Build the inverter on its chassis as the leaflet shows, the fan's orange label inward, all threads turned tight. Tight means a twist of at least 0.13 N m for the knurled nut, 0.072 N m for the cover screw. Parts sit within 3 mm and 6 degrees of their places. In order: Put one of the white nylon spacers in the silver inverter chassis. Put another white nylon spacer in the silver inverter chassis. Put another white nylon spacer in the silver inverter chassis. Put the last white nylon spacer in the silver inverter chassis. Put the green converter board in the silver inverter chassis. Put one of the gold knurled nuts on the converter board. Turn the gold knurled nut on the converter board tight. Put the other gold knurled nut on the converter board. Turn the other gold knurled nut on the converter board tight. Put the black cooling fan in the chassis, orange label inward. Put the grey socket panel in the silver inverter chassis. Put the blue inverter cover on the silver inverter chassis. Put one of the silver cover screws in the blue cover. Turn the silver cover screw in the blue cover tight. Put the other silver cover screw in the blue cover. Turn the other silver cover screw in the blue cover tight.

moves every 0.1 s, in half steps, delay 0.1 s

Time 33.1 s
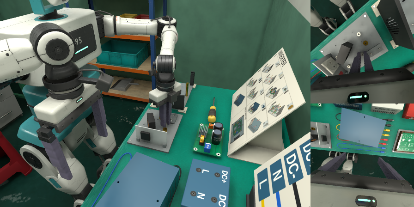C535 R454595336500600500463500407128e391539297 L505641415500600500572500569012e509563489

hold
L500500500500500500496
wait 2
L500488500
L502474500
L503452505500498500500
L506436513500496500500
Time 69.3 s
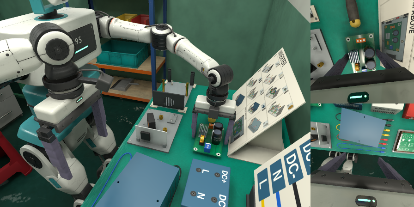C535 R454595336500600500463500407128e391540297 L546643395500600500594500467110e503562455

hold
hold
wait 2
L500486500500500500490
L500468500
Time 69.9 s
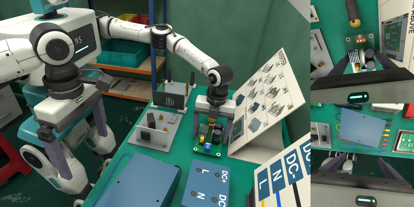C535 R454595336500600500463500407128e391540297 L546643395500600500594500467100e503562455

L502438498
L500414500
L500398502
L497394508
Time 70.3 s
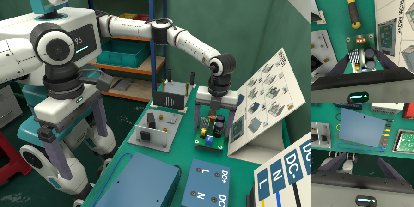C535 R454595336500600500463500407128e391540297 L547631395500600500594500467100e504556457

L493400529
L485414554
L479442580e516452600
L474468597e514468614
